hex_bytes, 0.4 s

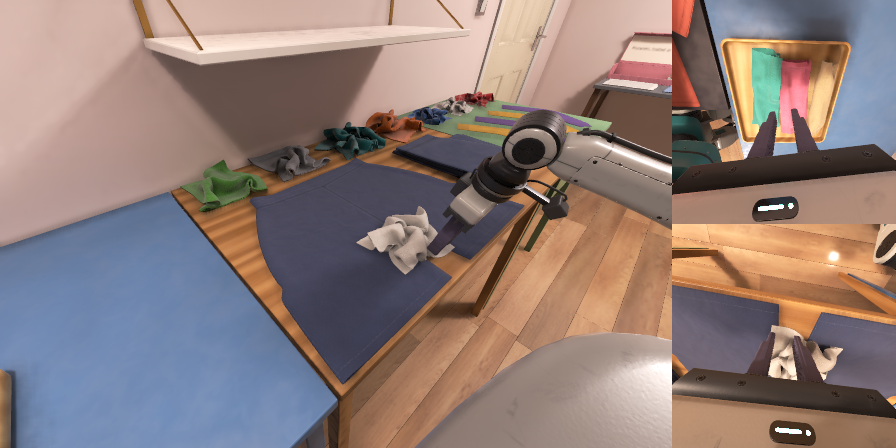R 216 382 428, -17 94 28, -74 7 -67, 33. L -501 232 -79, 13 98 16, -78 0 62, 28. Base. Head -35 38. Camera 403, 0 61 79, 100 0 0

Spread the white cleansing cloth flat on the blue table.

8118078268147ED7FAC40800800800800800800C85800800800800800
